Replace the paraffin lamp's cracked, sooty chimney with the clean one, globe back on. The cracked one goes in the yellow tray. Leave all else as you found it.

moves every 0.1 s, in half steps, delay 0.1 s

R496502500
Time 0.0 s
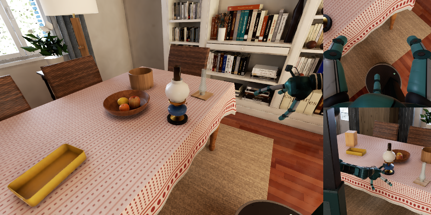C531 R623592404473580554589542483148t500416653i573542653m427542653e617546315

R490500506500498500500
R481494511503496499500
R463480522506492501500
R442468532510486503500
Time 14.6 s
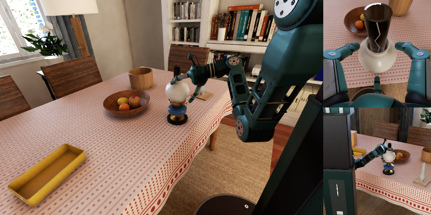C531 R520577429441559555581540543119t500445652i549528653m420546650e568583348

R493504505
R496502503
R499502502
hold
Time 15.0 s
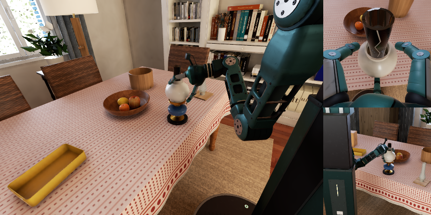C531 R519577431441559555581540543119t500445652i549528653m420546650e568583348

hold
hold
hold
R500502500
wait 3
Rt500517500i485492500
hold
Ri486492500
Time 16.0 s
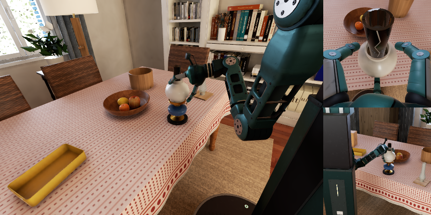C531 R519577430441559555581540543109t500453653i543525653m420546650e568583348

Ri493496500
Rt500507497i493496499
Rt500509496i489494498
Rt500512495i485492497
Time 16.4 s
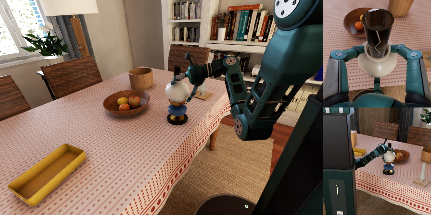C531 R519577430441559555581540543098t500461652i536521653m420546650e568583348

Rt500513495i484491496
Rt500514497
Rt500514498i484491495
hold
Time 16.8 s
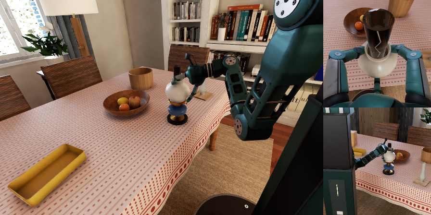C531 R519577430441559555581540543097t500462651i536521653m420546650e568583348

hold
R499494502
R499482502
R499466502
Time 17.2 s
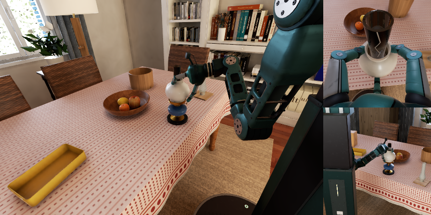C531 R519575430441559555581540543097t500463652i536521653m420546650e568583349

R500454500
R502434501
R500420500
R500412500
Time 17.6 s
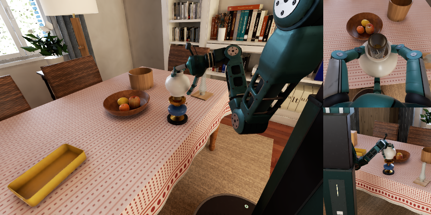C531 R519562430441559555581540543097t500463652i536521653m420546650e568581357

R500410500
R500410500
R500410500
R499410502
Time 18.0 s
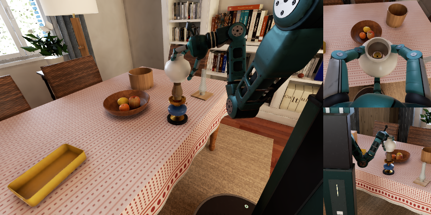C531 R519543430441559555581540543097t500463652i536521653m420546650e568574373

R496412500
R481420493
R464432482
R436456471500502500500
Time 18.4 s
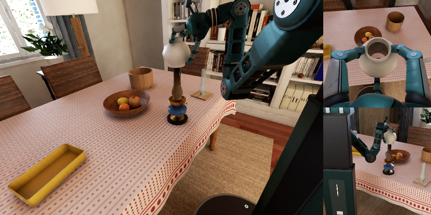C531 R515526429441559555581540543097t500463652i536521653m420546650e565564388

R415484461
R406516456
R413540460
R430568466
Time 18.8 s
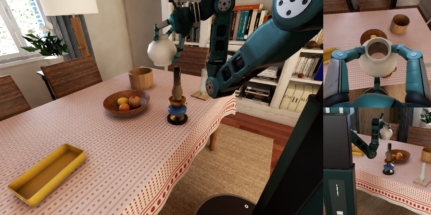C531 R497527421442560555581540542097t500463652i536521653m420546650e550566383

R448586475501502503500
R462600482
R471604486502500501500
R475606488
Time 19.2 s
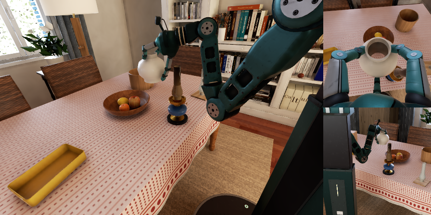C531 R488547416442559556582540541097t500463652i536521653m420546650e552578362

R475606488
R473608487500500500500
R473606487
R475606488
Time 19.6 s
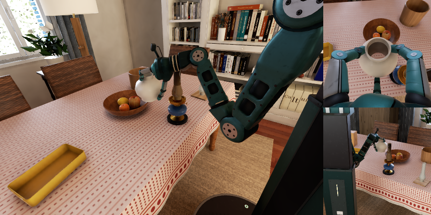C531 R482569414443559556582540541097t500463652i536521653m420546650e559583345

R478606489
R482604491500502500500
R487596494
R491584496
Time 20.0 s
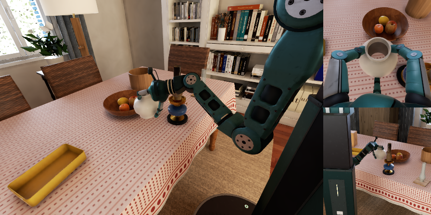C531 R478590412443560557582540540097t500463652i536521653m420546650e565584337

R495570497
R498550499
R500532500
R500516500
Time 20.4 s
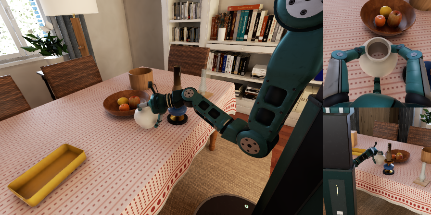C531 R477601411443559557582540541097t500463652i536521653m420546650e566585335

R500510500
hold
hold
hold
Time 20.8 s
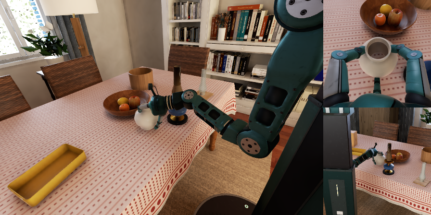C531 R477603411443560557582540541097t500463652i536521653m420546650e566585335

R501508503498500504500
R503514504
R503520504496500503500
R502522501
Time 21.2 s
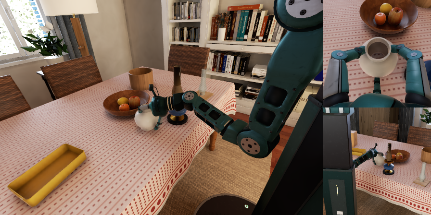C531 R477605412442559556581542540097t500463652i536521653m420546650e566585335

R502520501500500500500
R500514500
R500510500
hold
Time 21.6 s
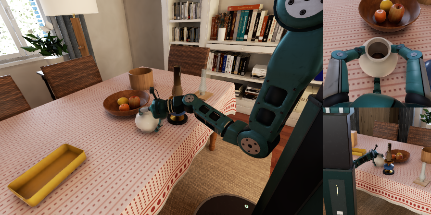C531 R477608412442560556582542540097t500463652i536521653m420546650e566585335

hold
hold
Rt500479500i514508500
Rt500477500i516509500
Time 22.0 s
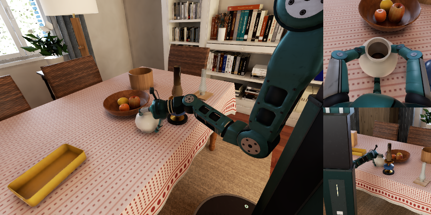C531 R478608412442560556582542540099t500461652i537521653m420546650e566585335

Rt500475500i517510500
R500506500t500486498i509505499
Rt500501500i499500500
R499506502t500507500i496497499
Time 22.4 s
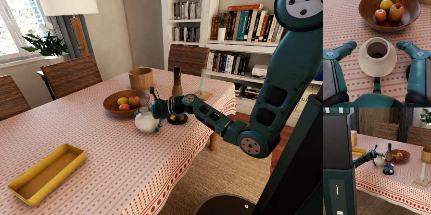C531 R478608412442559556581542540126t500437651i552530653m420546650e566585335

Rt500508501i495497500
Rt500505500
Rt500504500
Rt500503500
